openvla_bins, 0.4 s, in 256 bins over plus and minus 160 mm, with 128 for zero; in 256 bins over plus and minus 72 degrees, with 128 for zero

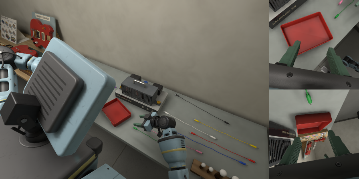R 25 194 874, -69 10 72, -54 59 -60, 60. L -232 54 896, 59 56 58, 4 70 -72, 60. Base. Camera 864, -1 -72 -70

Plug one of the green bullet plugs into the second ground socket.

128 157 157 128 128 128 138 128 128 128 128 128 128 139 128 128 128
